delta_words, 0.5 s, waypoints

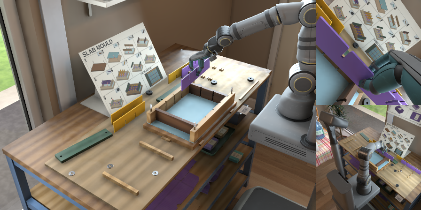R 159 724 1313, 0 100 1, -85 0 53, 0, tips 13 32 104, 18 45 106, 4 45 105. Base. Camera 879, 0 56 83, 100 1 0

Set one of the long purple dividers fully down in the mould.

R right 2 down 7 near 123 tipaway 0t500508498i499495498m500498499 B500500500
